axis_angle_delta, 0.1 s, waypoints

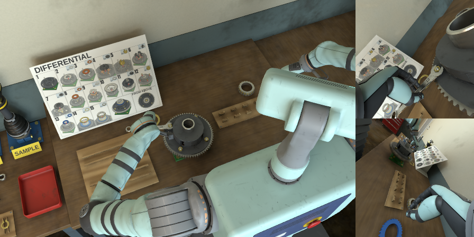R 418 -349 133, 1 2 -100, 50 86 2, 0, tips 13 30 105, 14 48 105, 5 37 63. L 453 166 90, 7 -2 -100, -95 30 -7, 10, tips 13 -28 104, 18 -50 105, 3 -51 105. Base. Camera -173 298 1180, 49 -18 -85, -37 -93 -1

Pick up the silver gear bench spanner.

right position: 0.0 -0.1 0.0; thumb: 0.0 0.0 0.0; index: 0.0 -0.1 0.0; middle: 0.0 0.0 0.0
left position: 0.9 -0.3 0.1; rotation: -0.05 -0.02 -1.00 7.6; gripper: 0.0; thumb: 0.2 -0.7 -0.2; index: -0.1 0.5 -0.1; middle: 0.0 0.2 -0.1
base: 0.0 0.0 0.0
